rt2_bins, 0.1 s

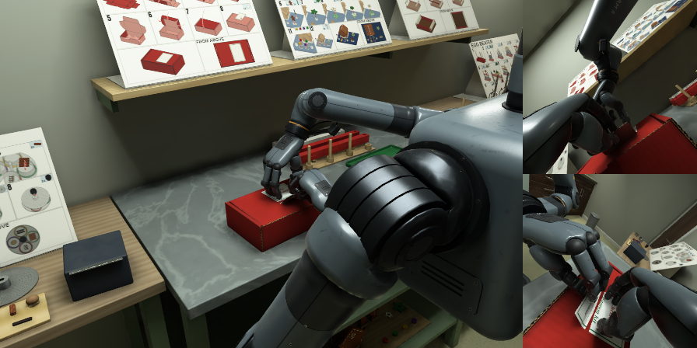R 569 4 85, 0 -1 -100, -6 100 -1, 34, tips 17 21 124, 26 72 125, 6 71 124, -13 40 67. L 519 -2 96, 82 5 -57, -57 -4 -82, 0, tips 17 -39 124, 24 -55 124, 6 -55 124, -14 -43 57. Base. Camera -172 525 555, 77 -47 -42, -54 -84 -5

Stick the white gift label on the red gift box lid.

0 128 128 128 128 128 128 167 128 128 128 128 128 128 128 128 128 128 128 128 126 128 129 128 128 128 253 128 129 128 128 127 128 128 128 128 128 128 128 128 128 128
